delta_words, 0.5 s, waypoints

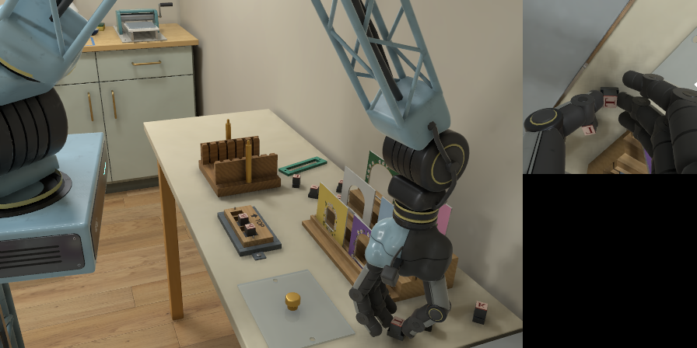R 215 537 613, 0 100 0, -83 0 56, 12, tips 0 -19 176, 30 24 178, 0 17 179, -30 24 178. Camera 1378, 0 43 90, 100 -1 0

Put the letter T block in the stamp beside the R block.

R left 67 up 59 away 62 ccw 10 close 12t500509497i500499500m500485494r500500500
